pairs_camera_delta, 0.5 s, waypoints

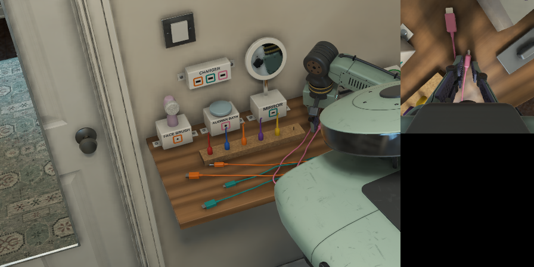R 341 -27 1559, 15 65 75, 91 19 -36, 18. Base. Camera 1012, -9 -77 -63

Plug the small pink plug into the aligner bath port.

position x=+0 y=+3 z=+2 rotation rx=-0.2 ry=+0.3 rz=-0.4 grip=-18 | base forward=+0 left=+0 turn_left=+0.0
